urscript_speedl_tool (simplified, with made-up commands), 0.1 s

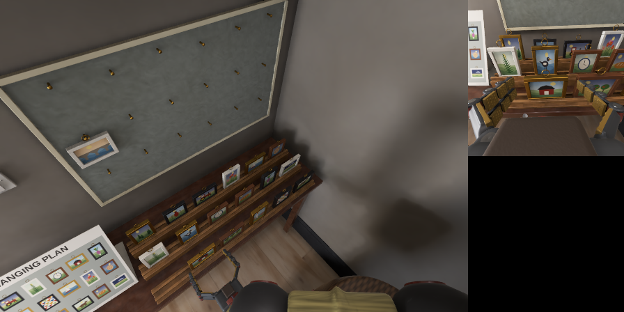R -87 931 242, -58 26 77, 80 -1 60, 131. Base. Camera 1037, 1 78 63, 100 -1 0

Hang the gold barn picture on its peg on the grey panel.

speedl(in_tool([-0.038, -0.001, 0.060, 0.00, 0.00, 0.00]), a=5)
rq_move(2)
set_base([0.000, 0.000, 0.00])
